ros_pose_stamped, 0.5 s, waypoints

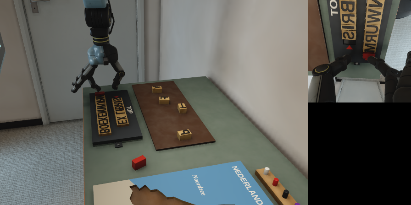R 464 460 57, 2 -1 -100, -99 14 -2, 44, tips 0 -35 176, 30 123 158, 0 32 178, -30 122 159. Camera 285 -516 536, 32 81 -50, 93 -37 1
pose: {position: {x: 0.4642, y: 0.4602, z: 0.0565}, orientation: {x: -0.656, y: 0.754, z: -0.007, w: 0.004}}
gripper: {position: 0.0437}
thumb: {thumb_x: 0.0000, thumb_y: -0.0347, thumb_z: 0.1761}
index: {index_x: 0.0303, index_y: 0.1234, index_z: 0.1581}
middle: {middle_x: 0.0000, middle_y: 0.0324, middle_z: 0.1780}
ring: {ring_x: -0.0303, ring_y: 0.1221, ring_z: 0.1594}

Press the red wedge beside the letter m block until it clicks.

pose: {position: {x: 0.4668, y: 0.4591, z: 0.0380}, orientation: {x: -0.657, y: 0.754, z: -0.008, w: 0.006}}
gripper: {position: 0.0439}
thumb: {thumb_x: 0.0000, thumb_y: -0.0345, thumb_z: 0.1762}
index: {index_x: 0.0303, index_y: 0.1247, index_z: 0.1567}
middle: {middle_x: 0.0000, middle_y: 0.0319, middle_z: 0.1773}
ring: {ring_x: -0.0303, ring_y: 0.1251, ring_z: 0.1571}
